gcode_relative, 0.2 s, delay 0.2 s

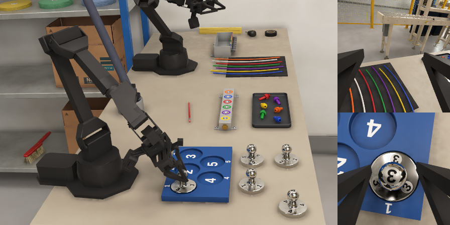R 319 -510 59, 48 15 -86, 30 -95 0, 50. L 272 507 258, 92 -37 -14, -36 -93 10, 66. Camera 611 -1611 777, -25 87 -42, 97 24 -8

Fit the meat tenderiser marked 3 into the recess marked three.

T1 G91 G1 X-0.1 Y0.1 Z-0.9 A0.1 B0.0 C-0.1 S50.0
